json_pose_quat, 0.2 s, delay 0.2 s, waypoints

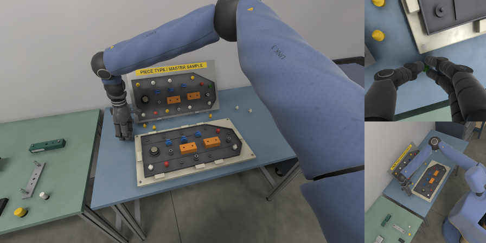R 669 250 13, -8 2 -100, -99 12 8, 1, tips 0 -13 176, 15 8 177, -15 13 178. Head -2 43. Camera 140 -3 594, 73 -2 -69, -3 -100 0
{"arm": {"position": [0.669, 0.250, 0.013], "rotation": [0.026, 0.661, -0.749, -0.034], "gripper": 0.001, "thumb": [0.000, -0.013, 0.176], "index": [0.015, 0.008, 0.177], "middle": [-0.015, 0.013, 0.178]}, "head": [-0.026, 0.750]}

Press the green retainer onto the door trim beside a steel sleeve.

{"arm": {"position": [0.669, 0.250, 0.019], "gripper": 0.000, "thumb": [0.000, -0.010, 0.175], "index": [0.015, 0.009, 0.176], "middle": [-0.015, 0.009, 0.177]}}
